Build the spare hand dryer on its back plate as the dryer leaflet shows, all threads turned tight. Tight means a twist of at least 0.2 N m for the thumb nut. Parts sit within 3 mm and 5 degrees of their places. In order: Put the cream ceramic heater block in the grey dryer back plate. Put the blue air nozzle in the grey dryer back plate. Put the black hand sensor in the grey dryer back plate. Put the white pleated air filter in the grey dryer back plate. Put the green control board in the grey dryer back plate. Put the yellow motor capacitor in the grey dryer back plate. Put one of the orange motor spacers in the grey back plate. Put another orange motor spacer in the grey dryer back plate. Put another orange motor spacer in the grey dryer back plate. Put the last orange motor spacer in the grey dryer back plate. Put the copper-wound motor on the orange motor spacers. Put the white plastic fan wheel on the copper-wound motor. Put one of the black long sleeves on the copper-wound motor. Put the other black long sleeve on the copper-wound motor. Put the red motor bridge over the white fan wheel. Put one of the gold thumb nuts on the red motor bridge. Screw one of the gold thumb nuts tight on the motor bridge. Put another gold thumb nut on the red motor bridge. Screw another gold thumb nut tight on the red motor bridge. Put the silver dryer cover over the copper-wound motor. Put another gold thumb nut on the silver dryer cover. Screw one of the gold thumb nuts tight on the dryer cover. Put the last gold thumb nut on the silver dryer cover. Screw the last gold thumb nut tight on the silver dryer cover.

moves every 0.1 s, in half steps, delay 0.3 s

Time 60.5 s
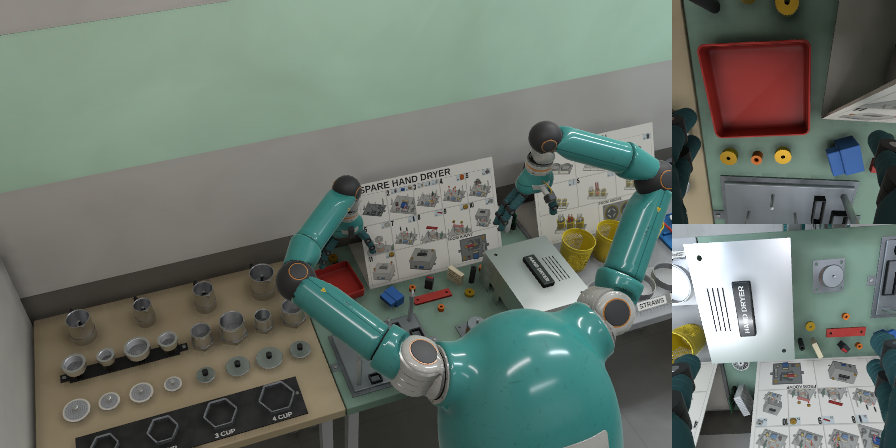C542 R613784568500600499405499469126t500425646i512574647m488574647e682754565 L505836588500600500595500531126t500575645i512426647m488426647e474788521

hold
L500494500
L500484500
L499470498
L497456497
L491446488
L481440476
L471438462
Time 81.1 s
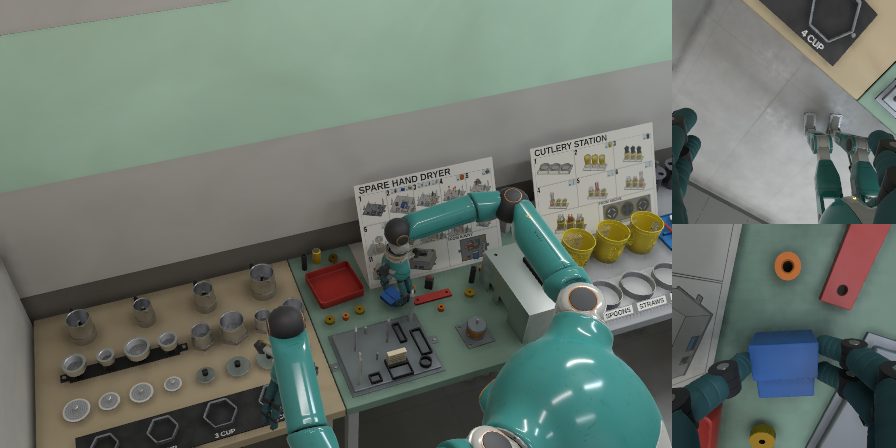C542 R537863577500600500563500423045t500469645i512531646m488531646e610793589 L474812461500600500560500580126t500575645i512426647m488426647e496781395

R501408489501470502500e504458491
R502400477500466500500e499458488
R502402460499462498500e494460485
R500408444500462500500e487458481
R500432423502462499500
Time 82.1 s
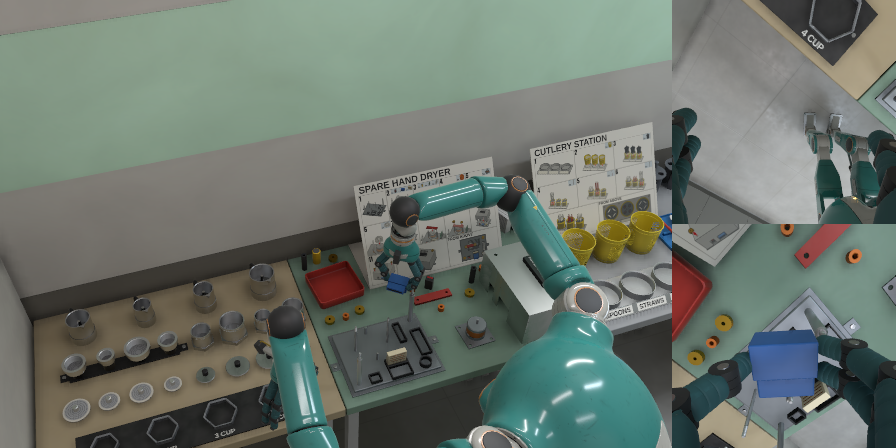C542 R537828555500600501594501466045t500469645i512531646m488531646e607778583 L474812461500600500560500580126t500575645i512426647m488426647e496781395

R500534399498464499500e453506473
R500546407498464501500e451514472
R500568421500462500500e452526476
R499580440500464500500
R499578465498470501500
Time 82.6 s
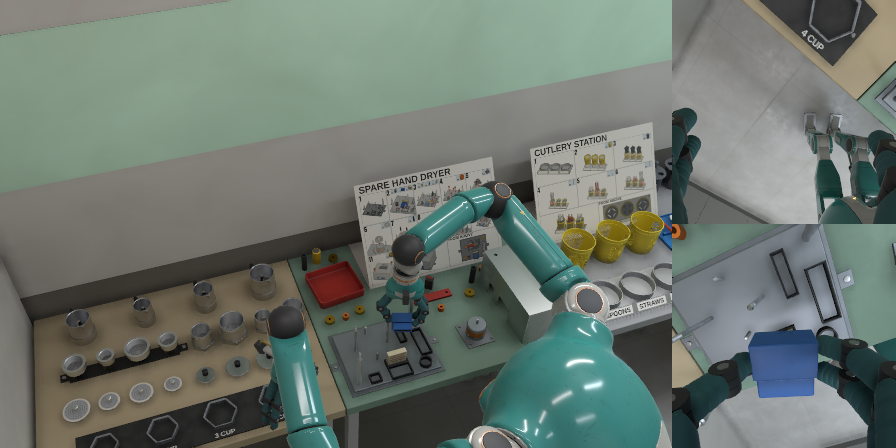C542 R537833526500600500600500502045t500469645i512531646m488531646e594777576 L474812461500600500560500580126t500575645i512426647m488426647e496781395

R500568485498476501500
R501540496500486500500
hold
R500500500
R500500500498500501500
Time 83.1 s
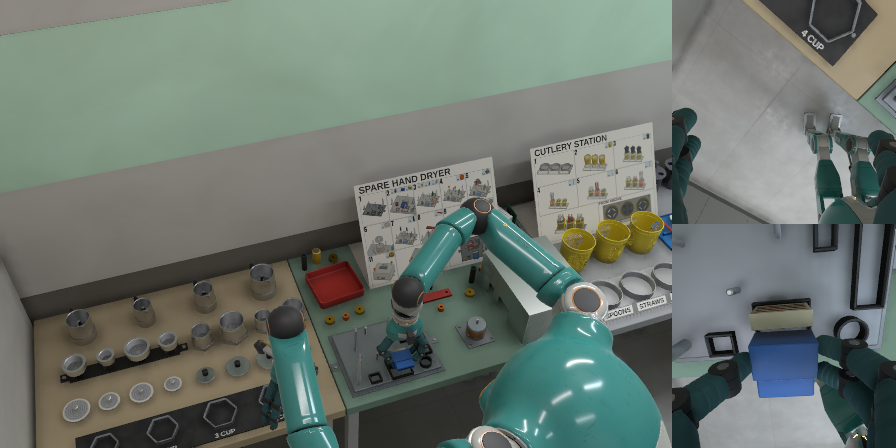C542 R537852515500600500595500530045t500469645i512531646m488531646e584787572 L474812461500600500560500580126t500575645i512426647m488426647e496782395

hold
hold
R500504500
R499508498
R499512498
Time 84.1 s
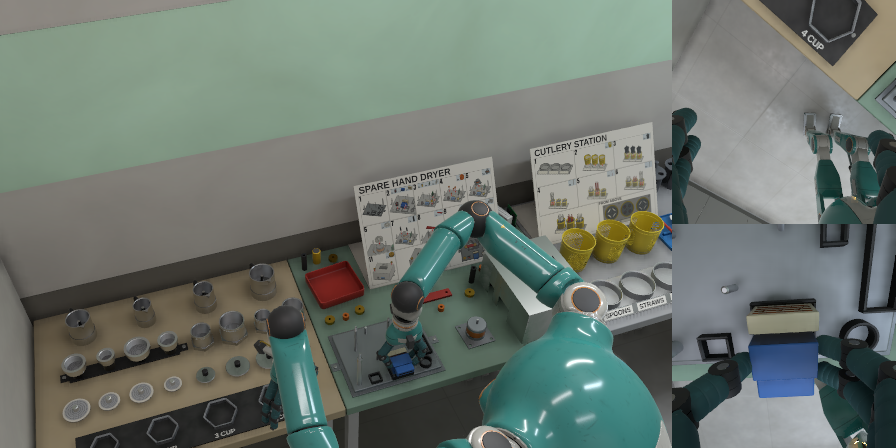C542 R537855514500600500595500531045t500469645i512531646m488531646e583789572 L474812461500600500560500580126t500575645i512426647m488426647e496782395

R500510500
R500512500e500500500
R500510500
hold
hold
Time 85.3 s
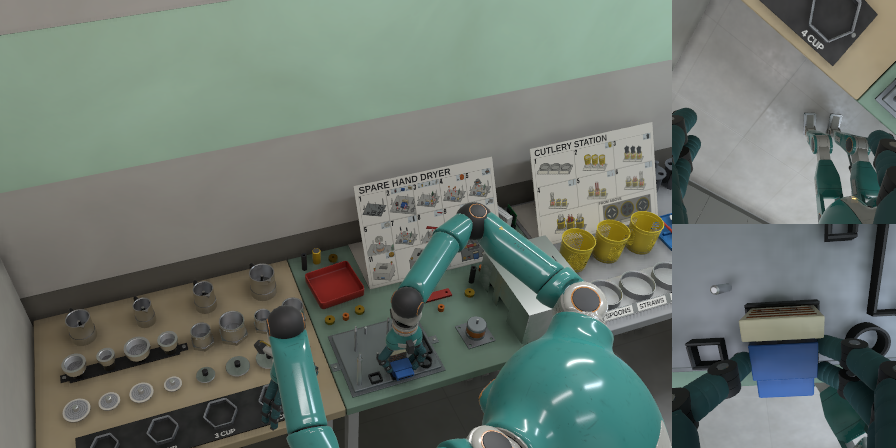C542 R537859514500600500595500531046t500468645i512531647m488532647e583791572 L474812461500600500560500580126t500575645i512426647m488426647e496781395

hold
Rt500499500
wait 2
R501492502
R503466503500506500500
R513446511500518500500
R540450533500544500500e549464528 Le500500500
R566466555499566498500e575468546
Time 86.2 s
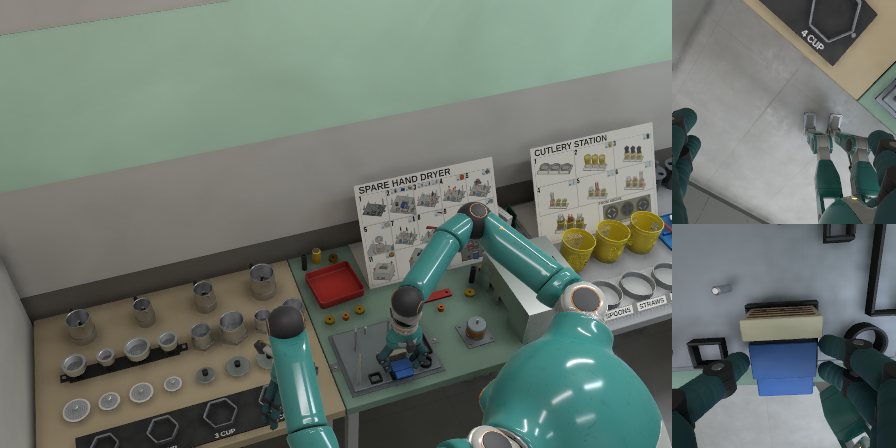C542 R537858514500600500595500530053t500465645i512534647m488534647e583791572 L474812461500600500560500580126t500575645i512426647m488426647e496781395

R582482565499574498500e591476552
R583492569500576500500e601484552
R577496572500574500500e607488546
R571502578499574498500e607496538
R559502588499576498500e607502529
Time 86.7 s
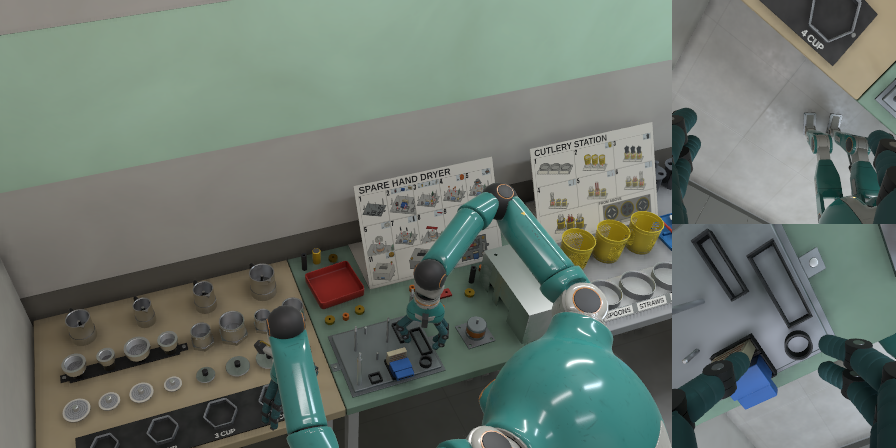C542 R552848527500600499598500479053t500464645i512534647m488535647e599783581 L474812461500600500560500580126t500575645i512426647m488426647e496782395

R544504596499576498500e601506521
R527506602499574498500e584510513
R508504606500574500500e566508507
R491504606500574500500
R480506605502576499500
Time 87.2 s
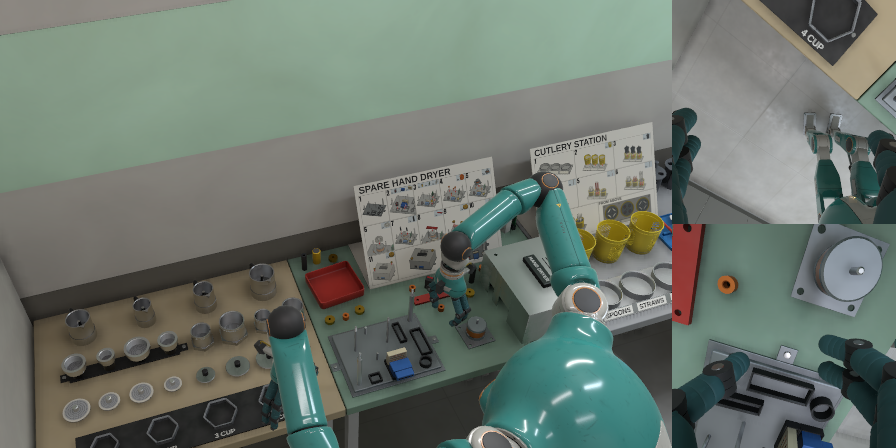C542 R568848547500600499565499424053t500464645i512534647m488535647e629782591 L474812461500600500560500580126t500575645i512426647m488426647e496782395

R476510604502576499500
R478514595500570500500
R481522577500560500500
R485524554502544499500
R492514525502522499500
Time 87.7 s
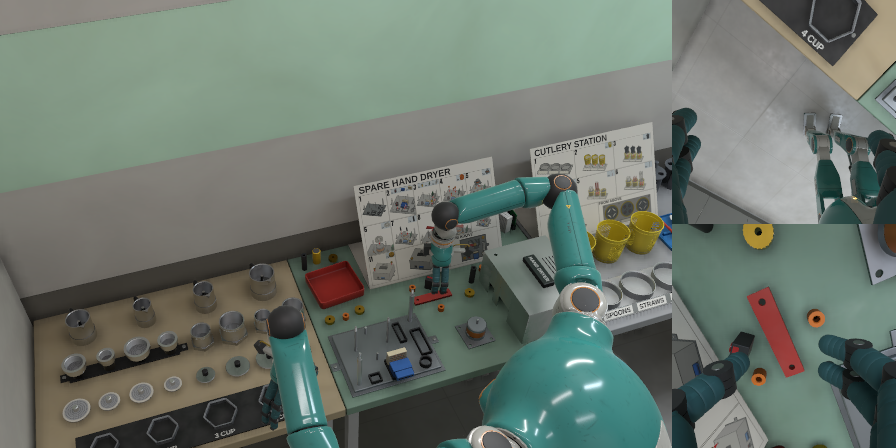C542 R565850579500600499491499400053t500464645i512534647m488535647e639785592 L474812461500600500560500580126t500575645i512426647m488426647e496782395

hold
hold
R500500500
hold
R500500500t500506500i500494500m500494500
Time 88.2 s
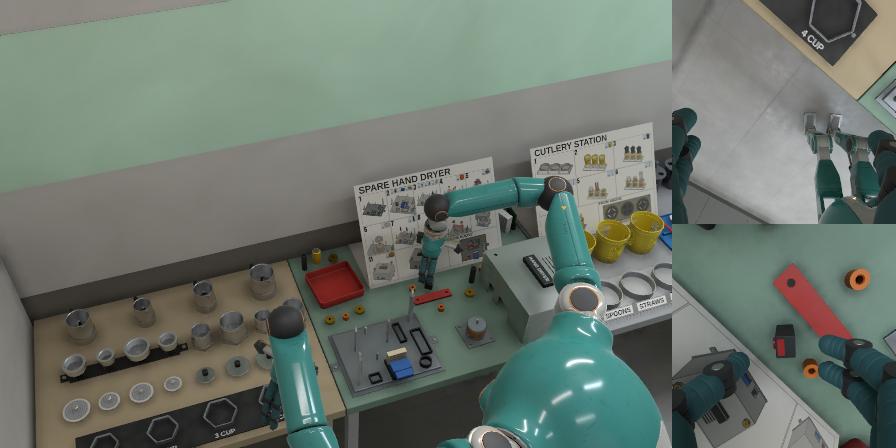C542 R563854589500600500465500406053t500464645i512534647m488535647e637787593 L474812461500600500560500580126t500575645i512426647m488426647e496781395

R502498499501504502500t500502500i500499500m500499500
R502498499501506502500t500505499i500496499m500496499e503490497
R500500500500504500500t500505500i500495500m500495500e499492498
hold
Rt500504500i500496500m500496500
Rt500501500i500499500m500499500
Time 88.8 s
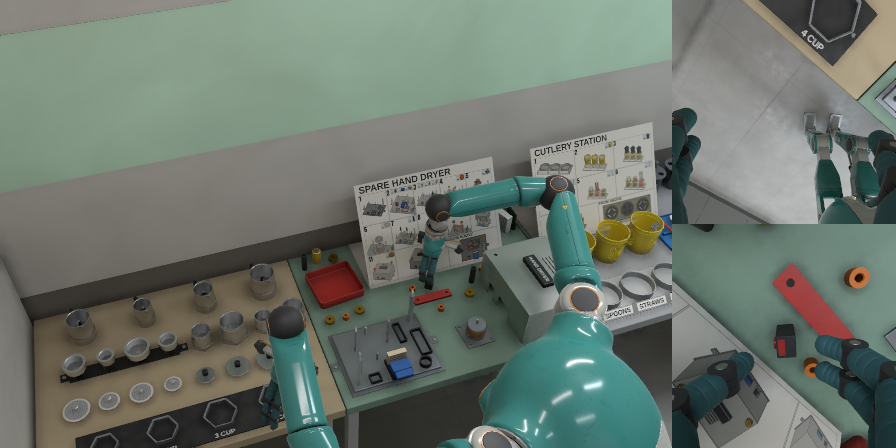C542 R563854589499600500462500407045t500469645i512531646m488531646e638786593 L474812461500600500560500580126t500575645i512426647m488426647e496782395

Rt500506499i500496499m500495499
R502504499t500504500i500495500m500495500
R502516499t500501500i500499500m500499500
R502526499499502498500t500504499i500496499m500497499
R499528498t500500501i500500501m500499500
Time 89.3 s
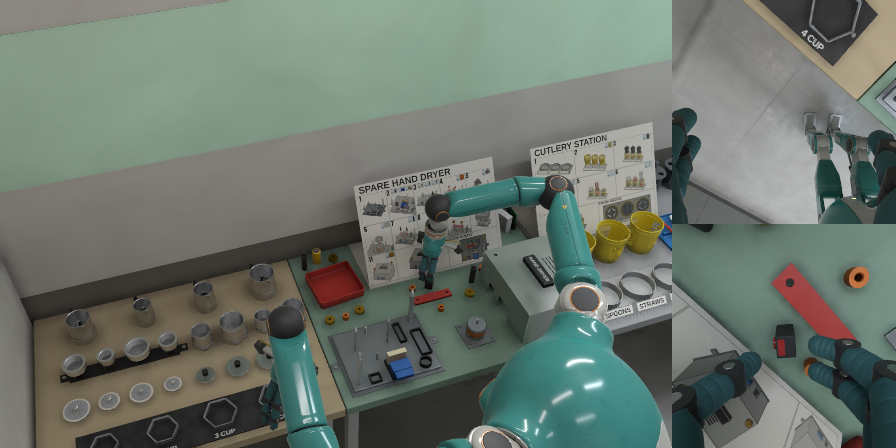C542 R563854589499600500462500407033t500475645i512525646m488525646e637786593 L474812461500600500560500580126t500575645i512426647m488426647e496781395

R499526498t500505499i500496499m500496499
R500522500t500499501i500501501m500501501
R500516500i500499500m500500501
hold
R500502500
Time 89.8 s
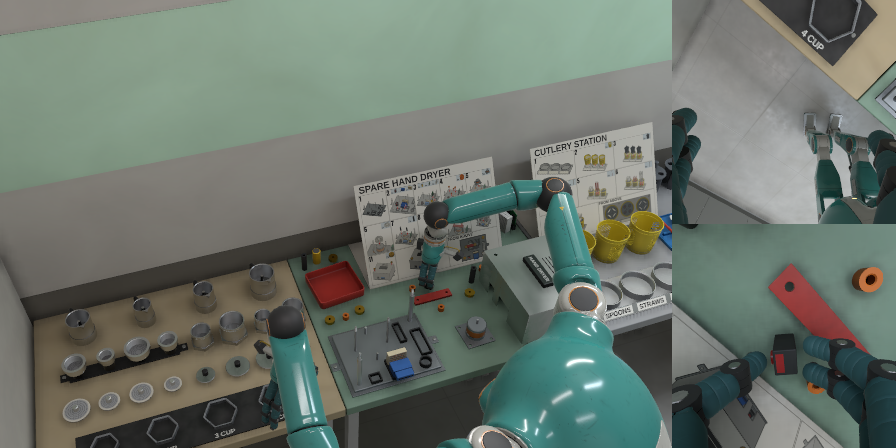C542 R564861589501600500462500408025t500479645i512522646m488521646e637788593 L474812461500600500560500580126t500575645i512426647m488426647e496781395

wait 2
Rt500505500i500495500m500494500
hold
Rt500506500i500495500m500494500
Rt500505500i500495500m500494500
Rt500501500i500495500m500499500
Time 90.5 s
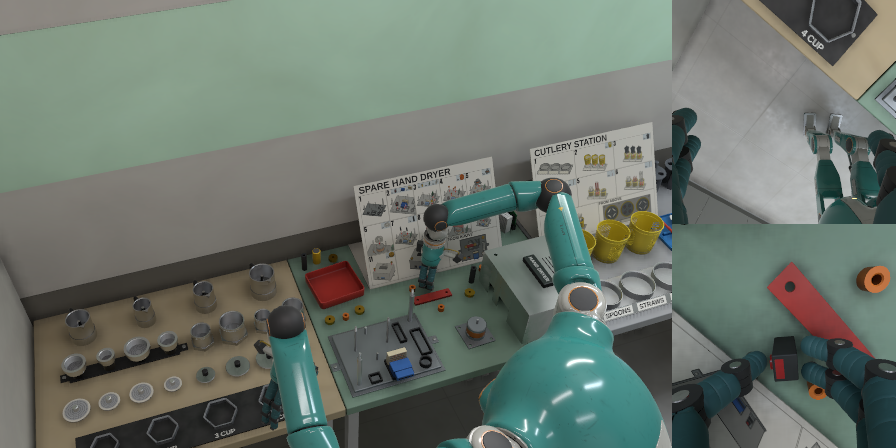C542 R564862589500600500462500408023t500479646i512520646m488520647e636789593 L474812461500600500560500580126t500575645i512426647m488426647e496781395

Rt500504498i500498499m500496498
Rt500510496i500495498m500493497
Rt500515494i500492496m500490496
Ri500491496m500490496
Ri500490496m500489496
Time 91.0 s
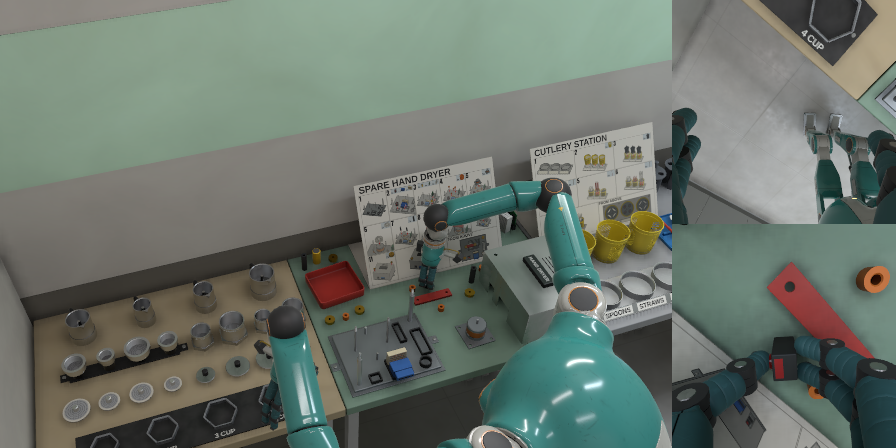C542 R564862589500600500462500408017t500482646i512516647m488516647e636789593 L474812461500600500560500580126t500575645i512426647m488426647e496781395

hold
hold
R504472491500516500500
R510446477500536500500
R521448447500552500500
R528464418500564500500
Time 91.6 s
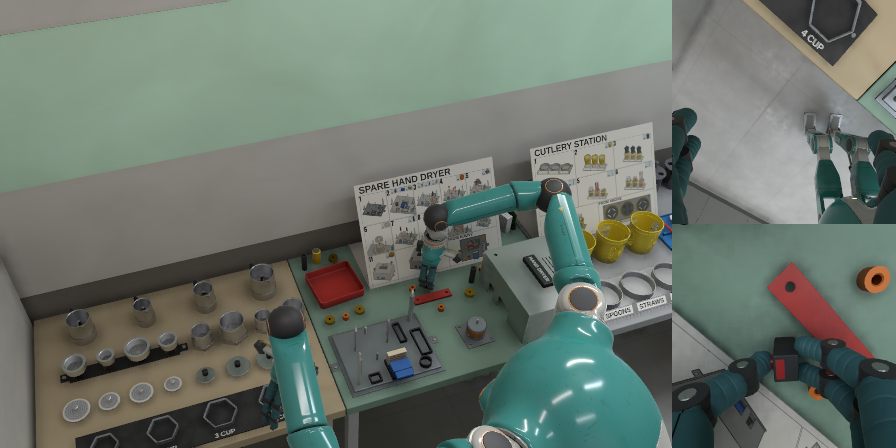C542 R564862589500600500462500408015t500483645i512516646m488516647e636789593 L474812461500600500560500580126t500575645i512426647m488426647e496781395

R526480402500570500500e504478493
R516492398500570500500e485474492
R493494398499570498500
R471490400498570501500
R452490405498570501500
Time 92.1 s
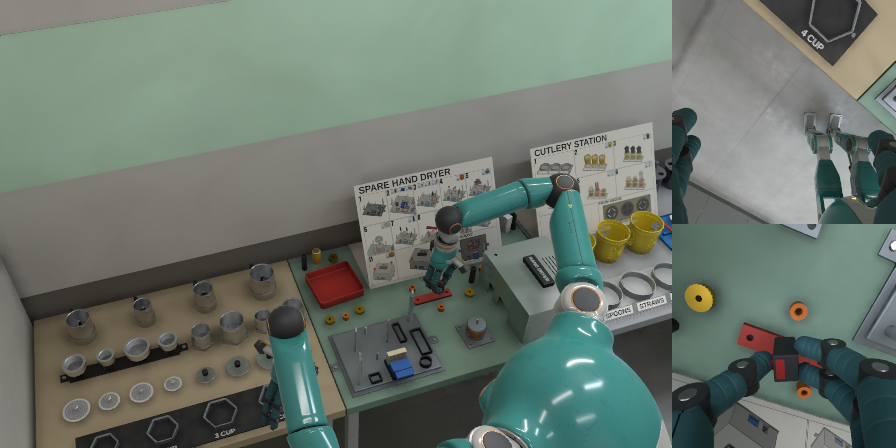C542 R569851572500600500422500438015t500483645i512516646m488516647e640784592 L474812461500600500560500580126t500575645i512426647m488426647e496781395

R441488412498570501500
R432488417498570501500e399476465
R427486420498570501500e403472456
R424486425498570501500e405476447
R423488428500570500500e412480443
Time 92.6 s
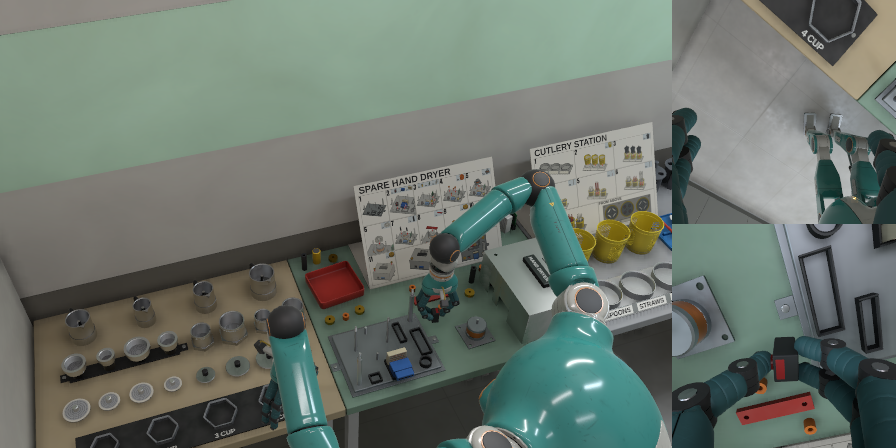C542 R562849548500600500400500492015t500483645i512516646m488516647e620778588 L474812461500600500560500580126t500575645i512426647m488426647e496781395

R421492428501570502500e417484437
R421494428499568502500e419488429
R421500428499570502500e424492425
R426514431500568500500e428504426
R444530447500558500500e445512442
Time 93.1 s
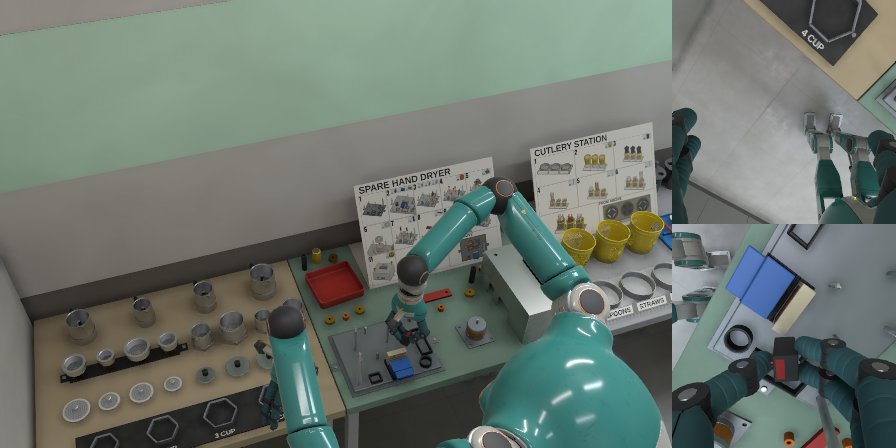C542 R541846527501600500417501555015t500483645i512516646m488516647e593772572 L474812461500600500560500580126t500575645i512426647m488426647e496782396

R466540468499544502500e468512465
R484528488499526502500
hold
R500500500
hold
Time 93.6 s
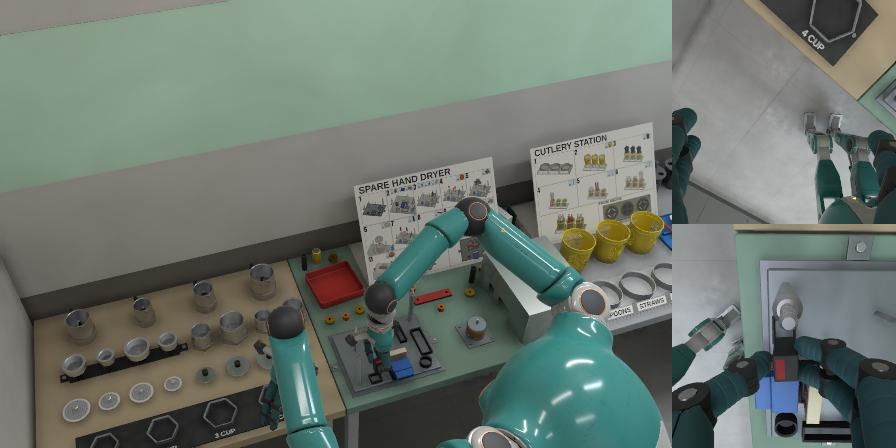C542 R521851509501600500466500594015t500483645i512516646m488516647e576773555 L474812461500600500560500580126t500575645i512426647m488426647e496782395

hold
R500504500502498499500
R500510500
R498512501502498499500
R498512501
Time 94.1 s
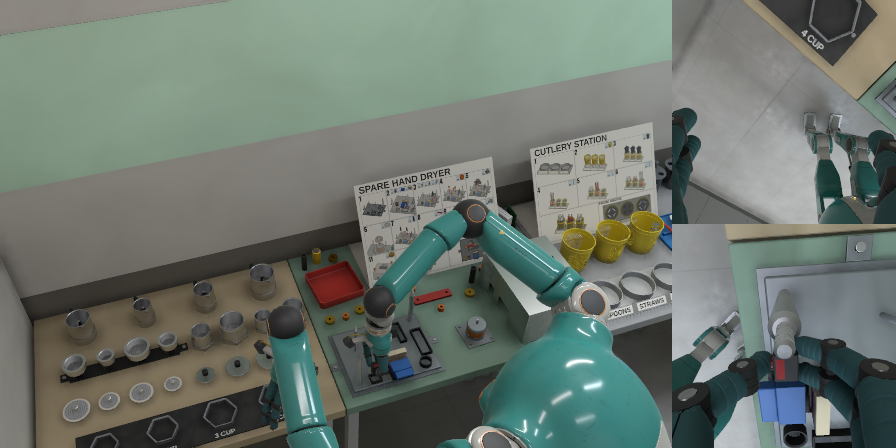C542 R521852509500600500470500595015t500483645i512516646m488516647e576773555 L474812461500600500560500580126t500575645i512426647m488426647e496782396

R500510500502498499500
R500510500
R500512500
R501512502
R501512502
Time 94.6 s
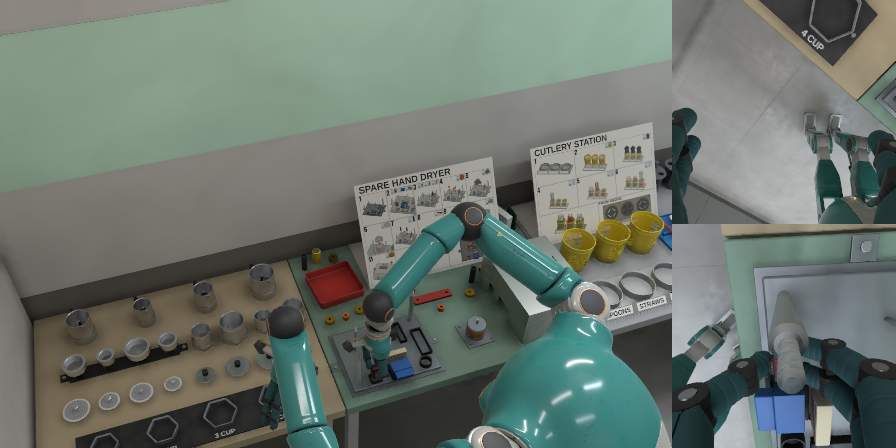C542 R521855509501600501468499595015t500483645i512516646m488516647e575775554 L474812461500600500560500580126t500575645i512426647m488426647e496782396

R500510500
R500510500
R500508500
hold
hold
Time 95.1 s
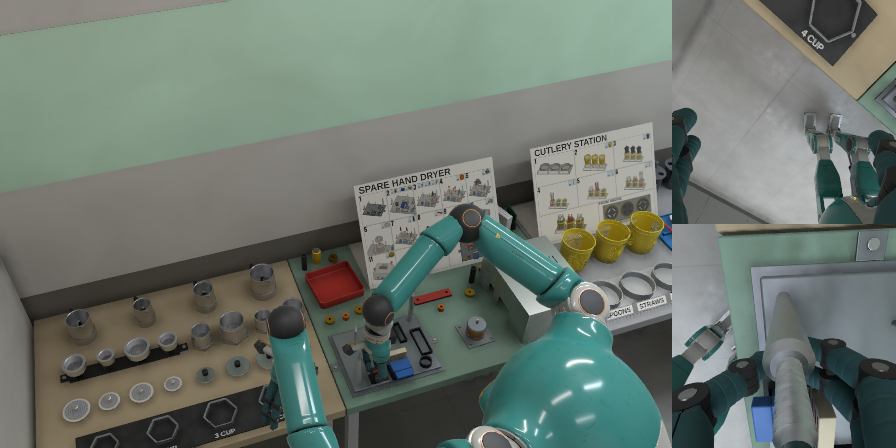C542 R521858509501600502468499595015t500483645i512516646m488516647e574776554 L474812461500600500560500580126t500575645i512426647m488426647e496782396

Rt500511496i500492497m500491497
Rt500505498i500497499m500496499
Rt500499500i500501500m500501500
Rt500498500i500502500m500502500
Rt500497500i500503500m500503500
Rt500496500i500504500m500504500
Rt500495500i500504500m500505500
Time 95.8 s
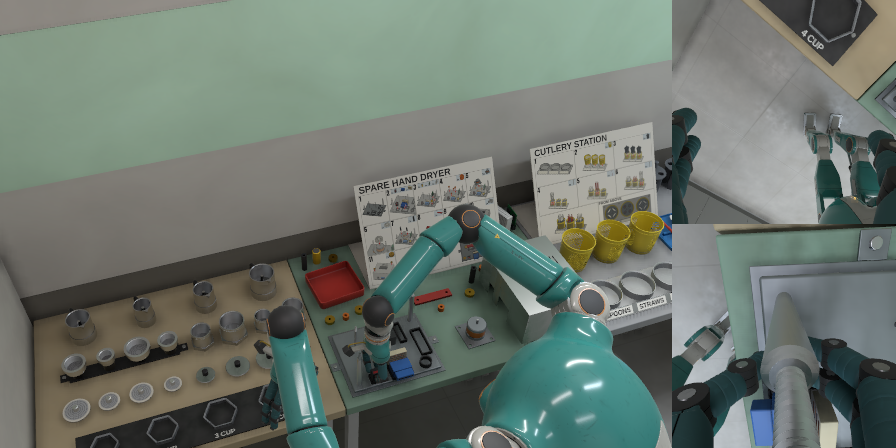C542 R521859509501600502468499595018t500482646i512517646m488517647e574777554 L474812461500600500560500580126t500575645i512426647m488426647e496782396

hold
hold
Ri500501500
hold
hold
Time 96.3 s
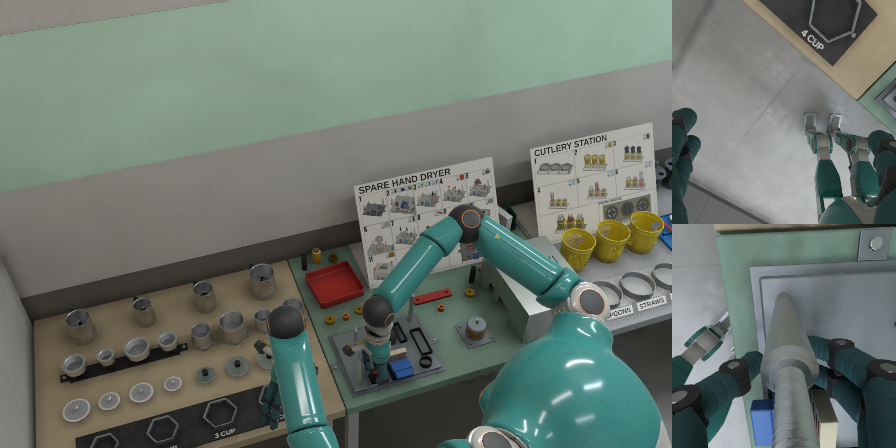C542 R521859509501600502468499595029t500476646i512522646m488523647e574777554 L474812461500600500560500580126t500575645i512426647m488426647e496782396

R500496500
R500474500499496498500
R502448501499492498500
R517428518500480500500
R537420538500466500500e549460537
R554434556500460500500e564466553
R566456567500458500500e573480565
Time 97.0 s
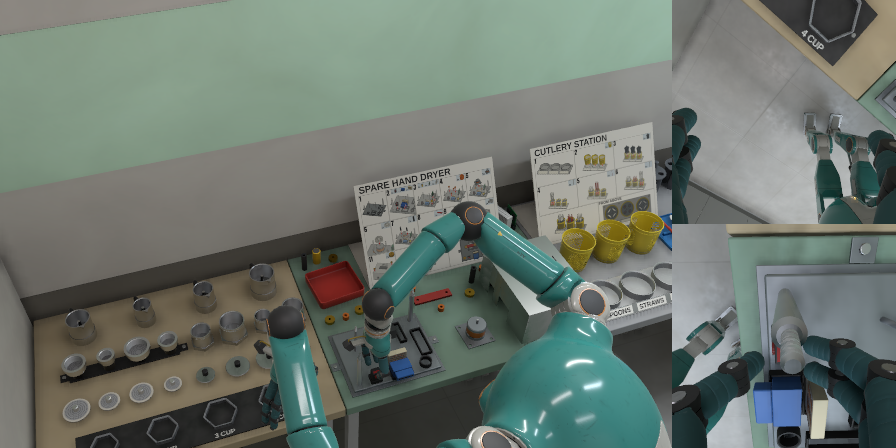C542 R521851509501600501463499593030t500476646i512523646m488523647e575775554 L474812461500600500560500580126t500575645i512426647m488426647e496782396

R572472574499458498500e581492569
R575480579499458498500e587500568
R575488579499458498500e587510564
R575490579501458498500e592512556
R575494577501458498500e594516549
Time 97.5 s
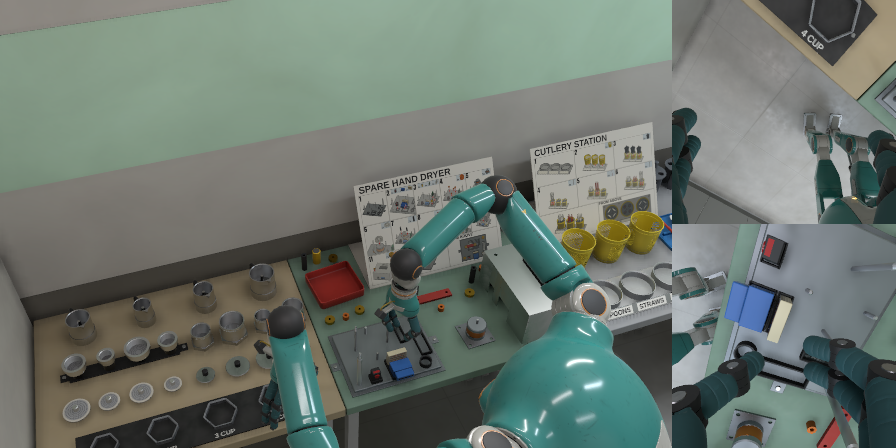C542 R538837526500600501431499572030t500476646i512523646m488523647e593767569 L474812461500600500560500580126t500575645i512426647m488426647e496781395

R577496579499458498500e601520543
R575494579500458500500e605522536
R577494579501458498500e605524528
R577492579501458498500e604522518
R575492579499456498500e604524509
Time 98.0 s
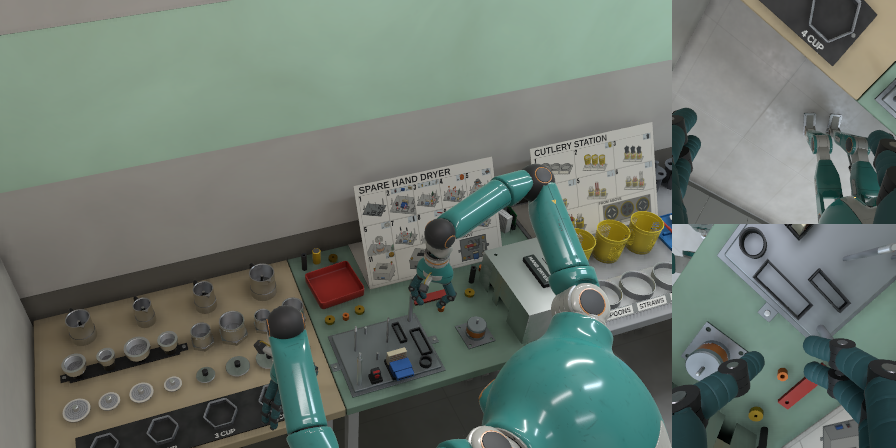C542 R559835548500600501408500539030t500476646i512523646m488523647e620771585 L474812461500600500560500580126t500575645i512426647m488426647e496782395

R575494577499456498500
R577494579501458498500
R575494579501458498500
R575492577499458498500
R575492577500456500500
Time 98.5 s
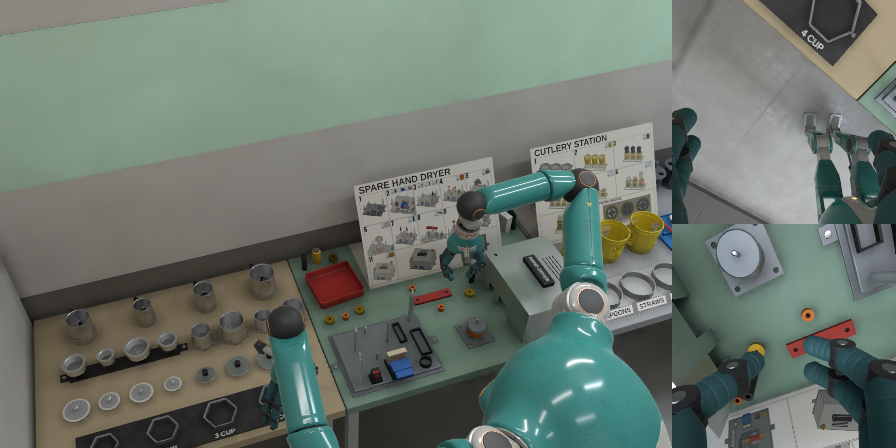C542 R581833570500600500400500499030t500476646i512523646m488523647e650778589 L474812461500600500560500580126t500575645i512426647m488426647e496781395

R577492579502456499500
R577494579501458498500
R575494577501458498500
R575494579502456499500e544520478
R575494577500456500500e535522482
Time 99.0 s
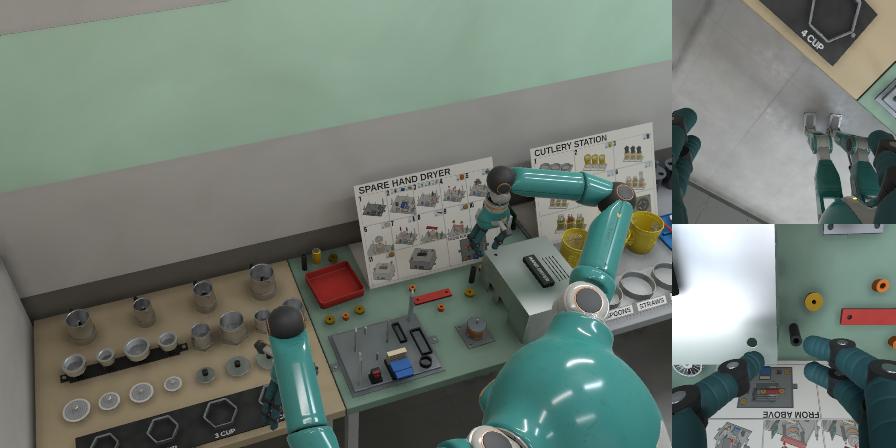C542 R602831591500600500408500460030t500476646i512523646m488523647e673785583 L474812461500600500560500580126t500575645i512426647m488426647e496781395

R576496577499456498500
R575500577501458498500
R563508566502462499500
R549516551502470499500
R527512530502482499500
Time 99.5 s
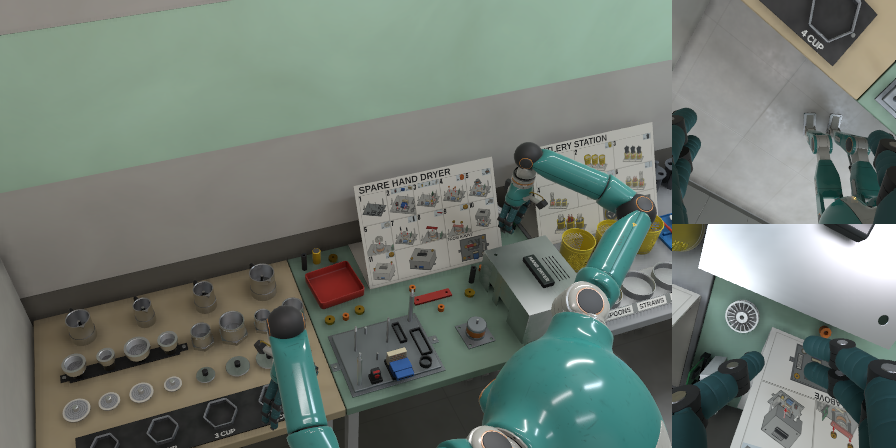C542 R623830613500600500432500427030t500476646i512523646m488523647e685790577 L474812461500600500560500580126t500575645i512426647m488426647e496782395

R509504510
hold
hold
R497508519500490500500
R492516541500480500500
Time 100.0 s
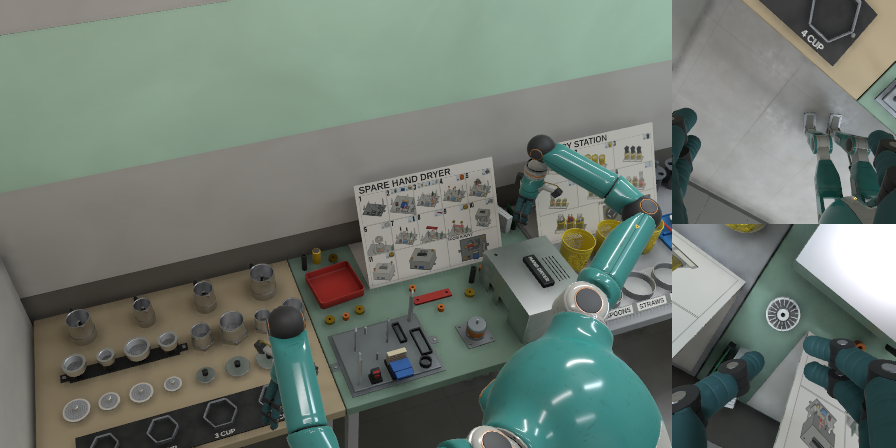C542 R632832622500600500446500416030t500476646i512523646m488523647e688791575 L474812461500600500560500580126t500575645i512426647m488426647e496782395

R490522555500476500500
R489524561500476500500
R492524562500480500500
R491524560500486500500
R490524556500496500500
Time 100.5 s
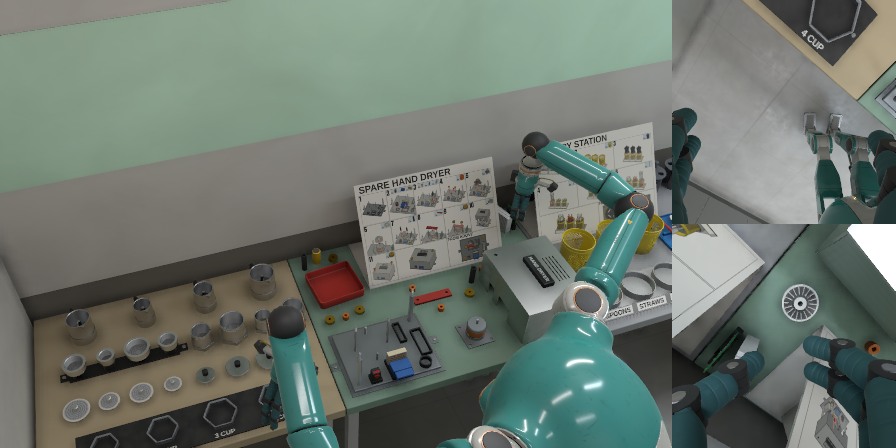C542 R631836632500600500459500409030t500476646i512523646m488523647e684789578 L474812461500600500560500580126t500575645i512426647m488426647e496782395

R491524552500508500500
R493522545500520500500
R493520537500530500500
R491518529500534500500
R490518523500536500500
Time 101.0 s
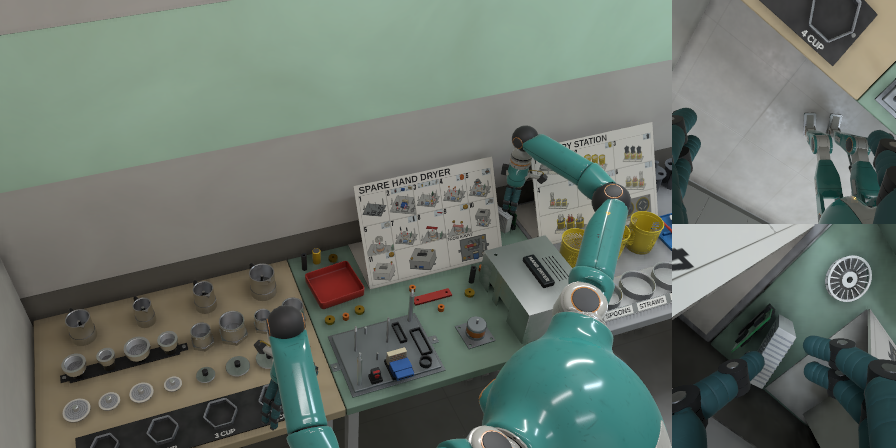C542 R629843647500600499462499407030t500476646i512523646m488523647e671788585 L474812461500600500560500580126t500575645i512426647m488426647e496782395

R487516520500538500500
R483514515500538500500
R480514510500536500500
R479514508500534500500e480498503
R483510505500526500500e484496502
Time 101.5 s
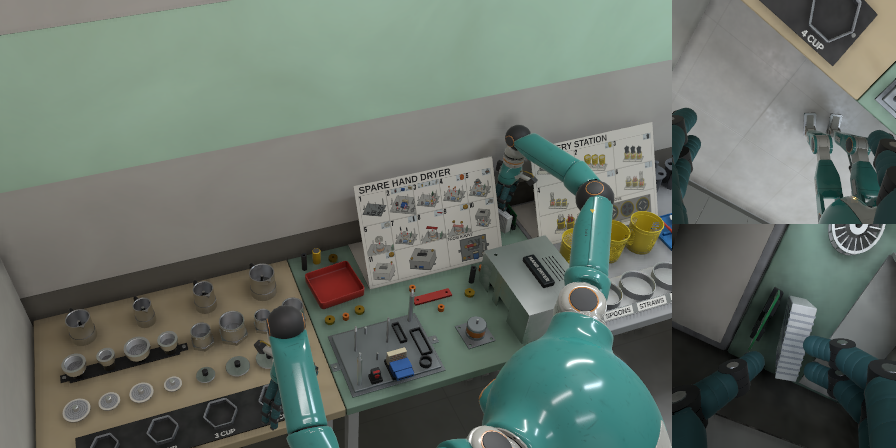C542 R626847654500600498434499425030t500476646i512523646m488523647e662788589 L474812461500600500560500580126t500575645i512426647m488426647e496782395

R488504503500516500500
R494504500
hold
hold
hold
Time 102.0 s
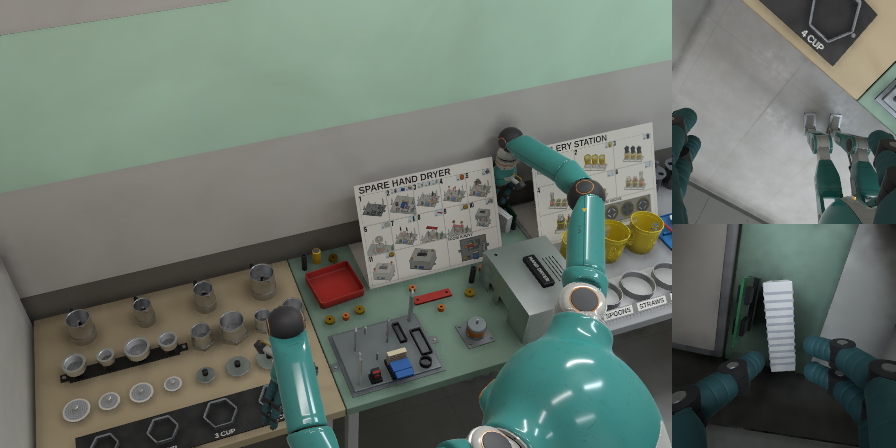C542 R622850656499600499418499443030t500476646i512523646m488523647e657788591 L474812461500600500560500580126t500575645i512426647m488426647e496781395

R504510501501502502500
R508520500502502501500
R506522500
R502516499
R500508500
R500502500
